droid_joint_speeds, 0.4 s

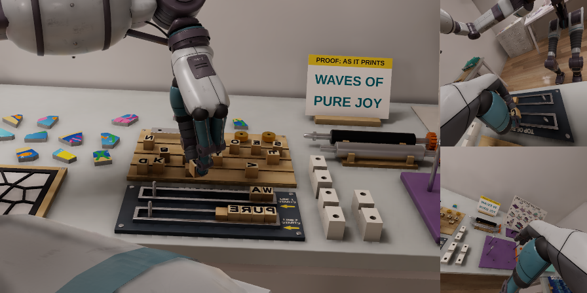R joints 128 63 -62 101 -105 89 -146, 774 -385 313, 0 0 -100, 100 0 0, 119, tips 21 -14 152, 30 130 154, 6 130 155. L joints 126 31 -88 79 126 -85 -82, 765 42 80, 2 -1 -100, 62 78 0, 6, tips 21 -41 153, 24 -78 154, 9 -56 79. Torso joints 281. Camera 26 -273 502, 84 32 -45, 37 -93 5

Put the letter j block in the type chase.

[0.00, -0.01, 0.00, 0.00, 0.00, 0.00, 0.00, 0.00, 0.000, 0.000, 0.000, 0.000, 0.000, 0.000, 0.000, 0.000, 0.000, 0.01, -0.20, -0.10, 0.05, 0.03, -0.32, -0.59, 1.00, 0.000, 0.000, 0.000, 0.000, 0.000, 0.000, 0.000, 0.000, 0.000, 0.001]
